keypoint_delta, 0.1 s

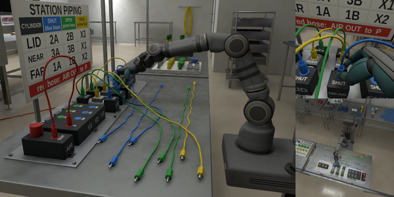R -124 288 1023, -34 78 -53, -87 -6 48, 1, tips 13 29 104, 13 49 105, 6 38 53. Base. Camera 357, 0 31 95, 100 0 0

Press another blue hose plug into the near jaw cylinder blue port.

R501497501495500502503501497t504524489i505476488m500500500 B500500500
